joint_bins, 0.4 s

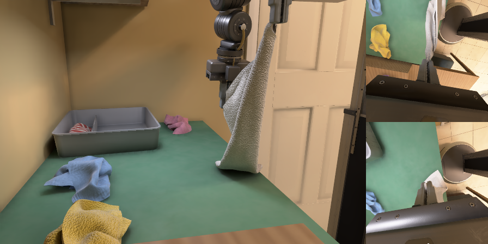R joints 80 -8 -123 96 -69 -11 104, 378 -41 173, 0 -17 -99, -100 -2 0, 4. L joints 109 30 -119 138 -65 -2 -76, 372 215 371, 0 0 -100, -100 -2 0, 3. Torso joints 943. Base. Camera 617 674 301, -16 -96 -24, -99 16 0

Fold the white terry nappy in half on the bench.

125 129 126 125 130 126 125 9 128 128 128 128 128 128 128 0 128 128 128 128
